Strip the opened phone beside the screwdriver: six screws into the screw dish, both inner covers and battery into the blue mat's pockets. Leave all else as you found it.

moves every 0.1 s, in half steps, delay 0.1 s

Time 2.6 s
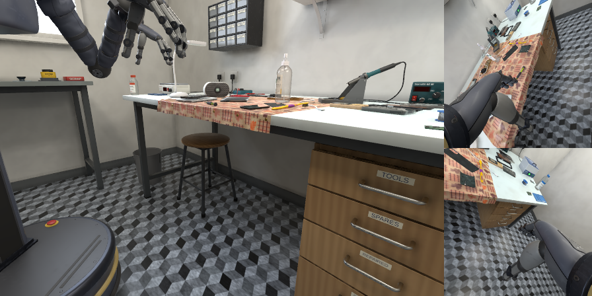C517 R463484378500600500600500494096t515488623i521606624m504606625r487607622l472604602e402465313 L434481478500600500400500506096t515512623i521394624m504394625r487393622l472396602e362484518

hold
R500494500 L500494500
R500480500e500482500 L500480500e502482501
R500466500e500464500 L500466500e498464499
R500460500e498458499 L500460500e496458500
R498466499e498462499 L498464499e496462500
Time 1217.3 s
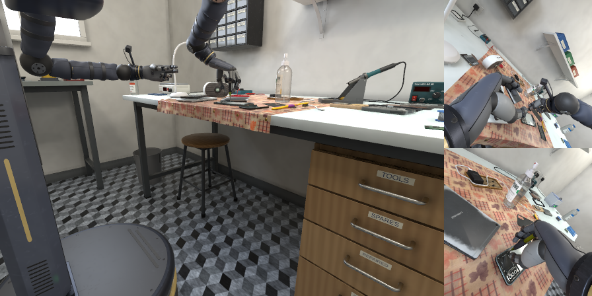C517 R506508495516599502598485490023t515528624i524566625m507566625r490540566l479540559e497436425 L442486520585500447447500415035t515478624i524428625m506428625r490460566l478461559e330483471

hold
hold
hold
hold
hold
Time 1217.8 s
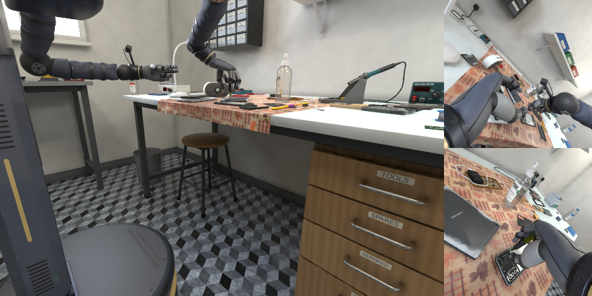C517 R506508495516599502598485490023t515528624i524566625m507566625r490540566l479540559e497436425 L442486520585500447447500415035t515478624i524428625m506428625r490460566l478461559e330483471

hold
hold
hold
hold
Rt500501500
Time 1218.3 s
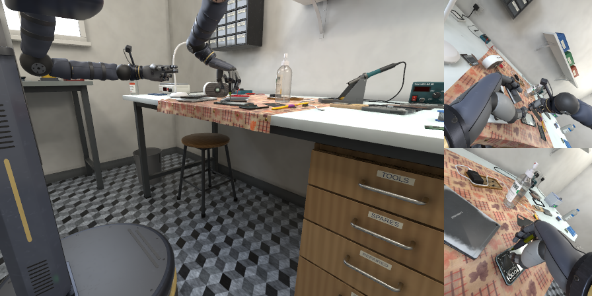C517 R506508495516599502598485490023t515528624i524566625m507566625r490540566l479540559e497436425 L442486520585500447447500415035t515478624i524428625m506428625r490460566l478461559e330483471

Rt500505500i500495500m500496500
hold
Rt500505500i500495500m500496500
Rt500504500i500495500m500495500
Rt500504500i500495500
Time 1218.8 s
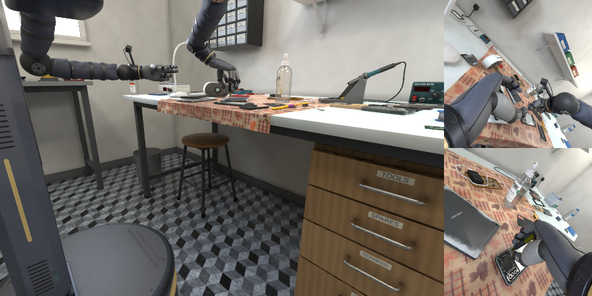C517 R506508495516599502598485490013t515533624i524560625m507562625r490540566l479540559e497436425 L442486520585500447447500415035t515478624i524428625m506428625r490460566l478461559e330483471

Rt500504500m500495500
Rt500502499i499499499m500500499
Rt501509497i499496498m499497498r500500498l500500499
Rt501516494i498492497m499494497r500500497l500500497
Rt502518493i498490497m499493497
R501510498497498501500i498490496m500493497r500500497
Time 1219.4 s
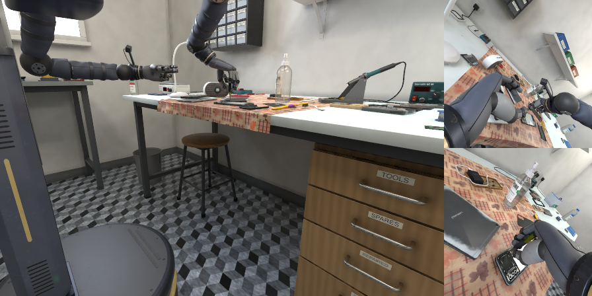C517 R506508495516599502598485490004t515538624i524557625m506557624r490540564l479540557e497436425 L442486520585500447447500415035t515478624i524428625m506428625r490460566l478461559e330483471

R501510498497492501500t502517493i498489496m500494498r500500497l501501498
R501510498500488500500l501501498
R502510497500484500500r500500497l501501498
R502510497499478502500l500500498
R502510497499474502500r500501497l500500498
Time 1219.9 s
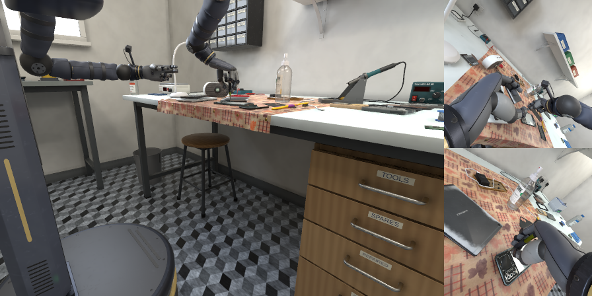C517 R506508495516599503599484501003t515538624i524556625m506556624r490540560l479541554e498435423 L442486520585500447447500415035t515478624i524428625m506428625r490460566l478461559e330483471

R502510497499470502500
R502510497499466502500r500501498l500501498e526488474
R502510497500464500500e526484474
R502510497500462500500
R502510497499460502500i498491497m500495497r500501499
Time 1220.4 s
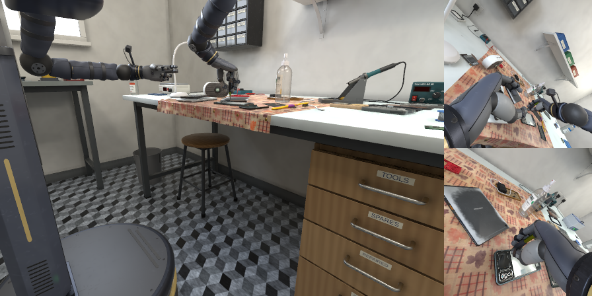C517 R506508495514599508594484531002t516538624i524556625m506555624r490541557l478541551e505432417 L442486520585500447447500415035t515478624i524428625m506428625r490460566l478461559e330483471

R502510497499460502500
R503510495500460500500
R502510497500460500500e521484471
R502510497499460502500e519482474
R502510497497460501500e518486471
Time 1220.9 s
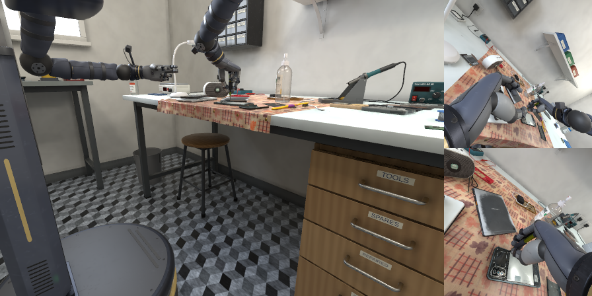C517 R506508495510599513576484563002t516538623i525556625m506555624r490542556l478541551e512428408 L442486519585500447447500415035t515478624i524428625m506428625r490460566l478461559e330483471

R503510495500460500500e516488475
R503510495500460500500e516488472
R502510497499460502500e512488477
R504510498499460502500
R502510497499460502500
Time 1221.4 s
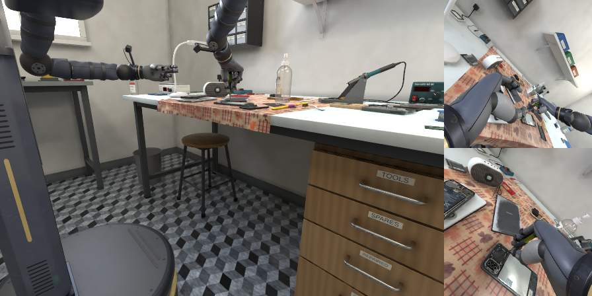C517 R507508494505599515548484587002t516539623i525556625m506555623r490542556l478541551e516423402 L442486520585500447447500415035t515478624i524428625m506428625r490460566l478461559e330483471

R502510497500460500500
R504510498500460500500
R504510498497460501500t500517493i497490496m500494498r499501500
R501510498497460501500
R501510498499460502500
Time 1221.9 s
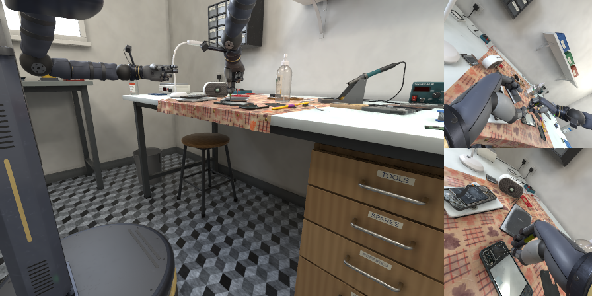C517 R507508494499599516512485598002t517539623i524556625m506555624r490543556l478542551e518417400 L442486519585500447447500415035t515478624i524428625m506428625r490460566l478461559e330483471

R504510498499460502500
R503510499498458499500
R501510498498460499500
R503510499500462500500e489506521
R503510499499466502500e492516516
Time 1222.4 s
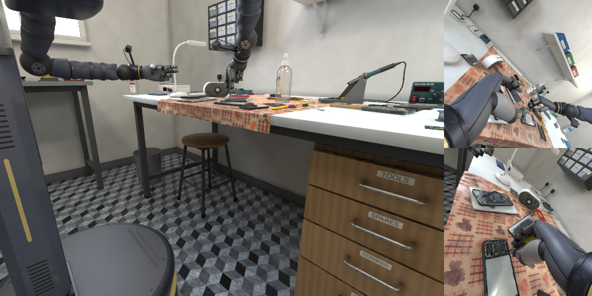C517 R508508494494599515475484596002t516538623i524556625m506555624r490543556l478541551e514410408 L442486520585500447447500415035t515478624i524428625m506428625r490460566l478461559e330483471

R501510498497470501500e492520512 Le499500502
R501510498498474499500e495522508
R501510498500476500500e497526505
R501510498500480500500e497524505
R501510498497486501500e496520507
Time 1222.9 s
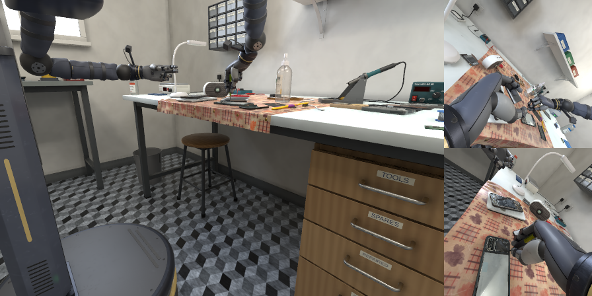C517 R508508494490599513452484586002t516538623i524556625m506555624r490543556l478542551e512414411 L442486520585500447447500415035t515478624i524428625m506428625r490460566l478461559e330483471

R498510499497490501500e496514502
R499510497
hold
hold
R498506499
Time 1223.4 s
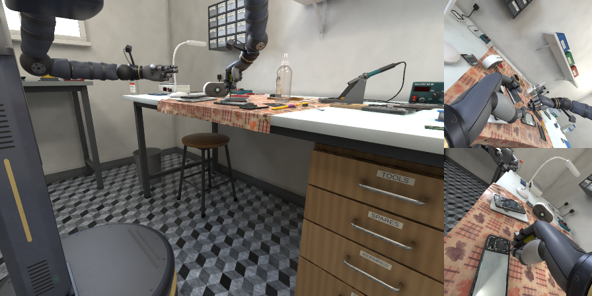C517 R508508494489599511447485583002t516539623i524556625m506555624r490543556l478542551e512416411 L442486520585500447447500415035t515478624i524428625m506428625r490460566l478461559e330483471

R498500499t499517494m500495498
R498496499e504502493
R501490498500504500500t499513495i498492497m500497498e508496488
R500484496500520500500t499510497i498493498m500498499e515484476
R498480496498542499500t499509497i498494498e519466470
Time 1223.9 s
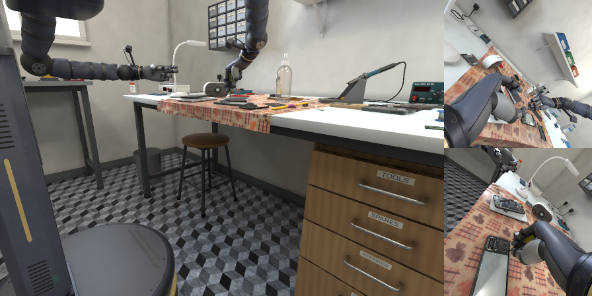C517 R508507494490599511450485585002t515538624i524556625m506556624r490543556l478541551e513415410 L442486520585500447447500415035t515478624i524428625m506428625r490460566l478461559e330483471

R494480498498562499500t501509497i498495498
R496480500500578500500
R496490500500584500500t501510497i499494498
R497496501501586498500t501511496i499493497m500496498e496492507
R496500500501586498500t501513495i498492497m500495497e504536498
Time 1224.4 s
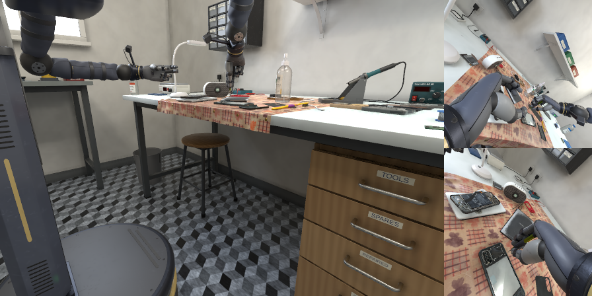C517 R507502494498599515514485598003t516539624i524557626m506556625r490543556l478541551e515404406 L442486520585500447447500415035t515478624i524428625m506428625r490460566l478461559e330483471

R497502498498586499500e503560502
R498502499498586499500m500494498
R498502503498586499500t501515495i498491497m500494498e474556545
R495500508499586497500t501515494m500493497e466574545
R496502507498584499500e459576545
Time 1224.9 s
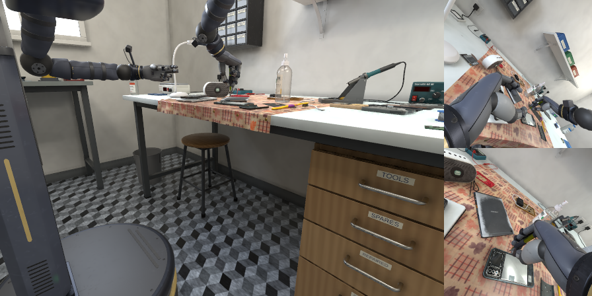C517 R506503494510599511581486556002t516539624i524556626m506556625r490543556l478541551e513416410 L442486520585500447447500415035t515478624i524428625m506428625r490460566l478461559e330483471

R501502503500570500500t501513495i498492497m500494497e458548547
R499502502500552500500t501512496m500495498
R499500502498528499500t500509497i498494498m500496499
Rt500507498i498495498m500498499
Rt500507498
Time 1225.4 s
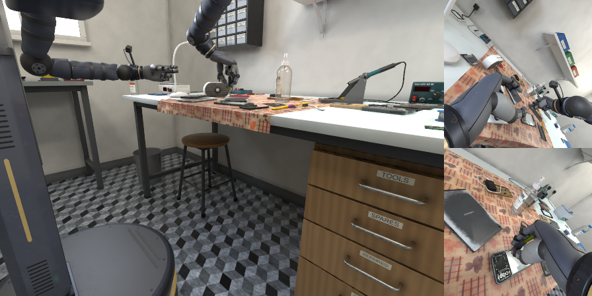C517 R506503495514599504598486512003t516538624i524556626m506556625r490543556l478542551e504428420 L442486520585500447447500415035t515478624i524428625m506428625r490460566l478461559e330483471

Rt500506498
Ri499495499
Rr500500501l500500501
R503500499t500507498i499495498 B500500501
R505500496500502500500 L497500501 B500500503
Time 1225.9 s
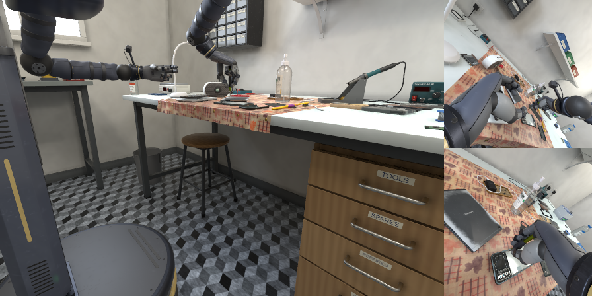C517 R506503495514599504598486512003t516538624i525556626m506556625r490543557l478542552e504428420 L442486520585500447447500415035t515478624i524428625m506428625r490460566l478461559e330483471

R504500493 L494500501500498500500 B500500506
R504500493500502500500 L491500503 B500500510
R508500491m500497499l501500500 L488500504500498500500 B500500514
R511500486500504500500 L486500503500496500500 B500500516
R515500481500506500500 L489500502 B500500518
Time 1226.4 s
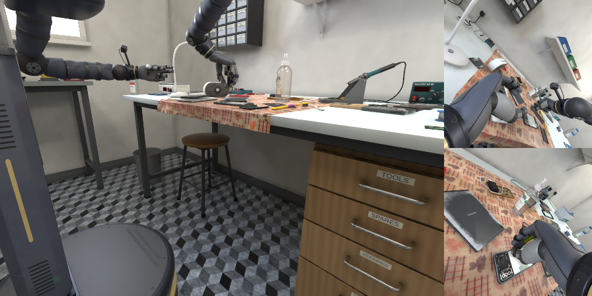C517 R505503497514599504598486514003t516538624i525557626m506556625r490543557l478542552e504428422 L435486522588500452452500412035t515478624i524428625m506428625r490460566l478461559e327483468

R518500476500506500500r500500499l500500499 L492500502 B500500519
R522500474500506500500 L493500503500498500500 B500500521
R526500471500506500500e519494479 L493500503 B500500521
R527498470500508500500e520492477 L494500501 B500500522
R528498468500508500500e521496475 B500500522
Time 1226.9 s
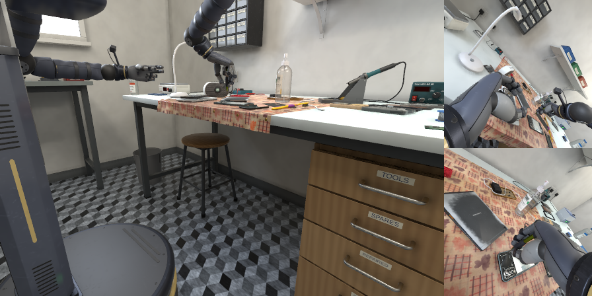C517 R503503498514599505598486515003t516538624i525557626m506556625r490543556l478542551e506428426 L423486526592500460460500408035t515478624i524428625m506428625r490460566l478461559e321482461

R527500470500508500500e520496477 B500500521
R528500468500508500500e520496477 L503500499 B500500519
R528500468500508500500e521496475 L504500498 B500500517
R526500471500508500500e516494482 L506500499 B500500516
R522498474500508500500e516498479 L508500498500502500500 B500500513
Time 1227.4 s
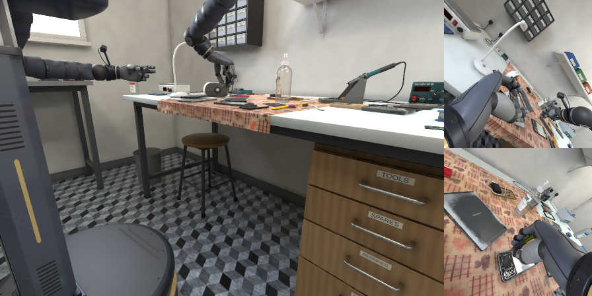C517 R503503498514599505598486515003t516538624i525557626m506556625r490543556l478542551e510426428 L414486528595500467467500405035t515478624i524428625m506428625r490460566l478461559e316482456

R520498477500506500500e514498483 L508498498 B500500510
R517502480500504500500 L511500498500502500500 B500500507
R514500485500504500500 L513500499500504500500
R510500488500504500500 L513498499
R509500489 L511500498500502500500
